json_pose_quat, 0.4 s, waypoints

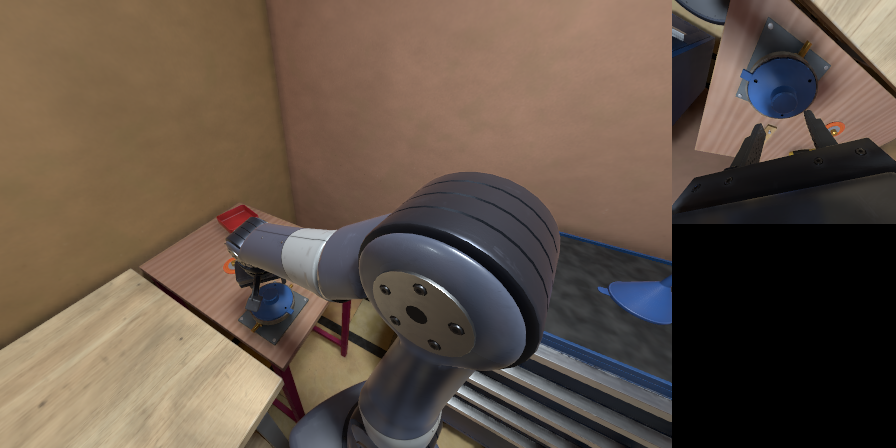R 420 134 117, 33 -2 -94, 8 100 0, 58. Base. Camera 18 121 612, 71 -30 -64, -39 -92 0
{"arm": {"position": [0.420, 0.134, 0.117], "rotation": [0.168, 0.037, 0.985, -0.006], "gripper": 0.058}, "base": [0.000, 0.000, 0.000]}

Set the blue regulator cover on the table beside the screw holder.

{"arm": {"position": [0.409, 0.144, 0.110], "rotation": [0.171, 0.026, 0.985, -0.008]}}
